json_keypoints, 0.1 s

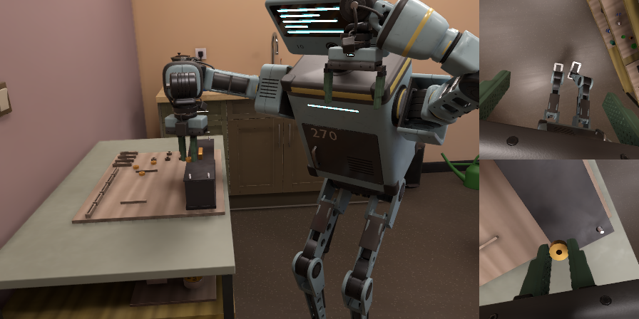R 540 -262 167, 0 -1 -100, -42 91 -1, 20. L 403 163 352, 0 0 -100, 0 -100 0, 110. Base. Camera 1273 535 546, -72 -60 -34, -63 78 -3
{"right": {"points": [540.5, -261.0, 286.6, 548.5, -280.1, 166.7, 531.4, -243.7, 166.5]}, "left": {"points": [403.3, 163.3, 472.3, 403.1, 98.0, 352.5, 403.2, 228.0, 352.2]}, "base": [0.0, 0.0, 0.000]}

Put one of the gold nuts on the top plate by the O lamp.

{"right": {"points": [538.4, -262.8, 287.4, 542.3, -272.6, 167.4, 533.9, -254.5, 167.3]}, "left": {"points": [400.8, 161.5, 473.4, 400.8, 96.3, 353.5, 400.9, 226.3, 353.3]}, "base": [18.0, 16.3, -0.002]}
